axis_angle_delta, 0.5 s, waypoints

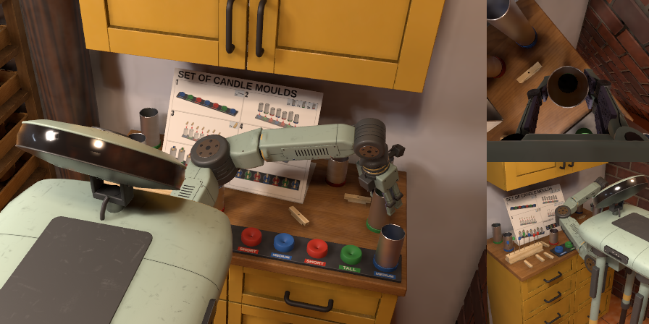R 669 -465 92, 32 -27 -91, -64 -76 0, 54. Camera -478 -339 1017, 78 16 -60, 22 -97 3

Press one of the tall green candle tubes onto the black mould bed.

position: -0.4 0.1 1.8; rotation: -0.84 -0.39 -0.38 0.6; gripper: 4.0
